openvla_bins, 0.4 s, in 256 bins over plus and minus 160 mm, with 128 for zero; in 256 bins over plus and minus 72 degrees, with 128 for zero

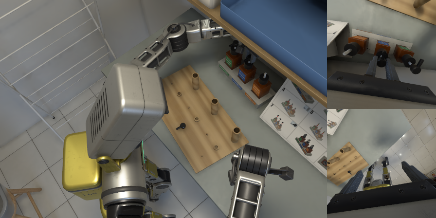R 219 207 816, 13 46 88, 12 87 -48, 110. L 358 -213 1230, 14 45 88, -52 -72 46, 24. Base. Camera 2049, -13 -47 -88

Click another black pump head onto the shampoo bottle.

128 128 128 128 128 128 255 127 123 118 128 128 128 87 128 128 128
